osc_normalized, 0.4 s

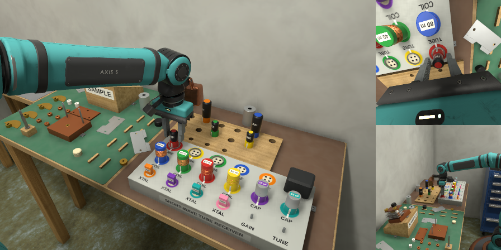R 598 -2 88, 0 0 -100, -29 96 0, 39. Camera 187 -498 598, 55 58 -59, 72 -69 -1

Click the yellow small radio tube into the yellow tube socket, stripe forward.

[0.012, -0.006, 0.224, 0.000, 0.000, 0.000, 0.28]
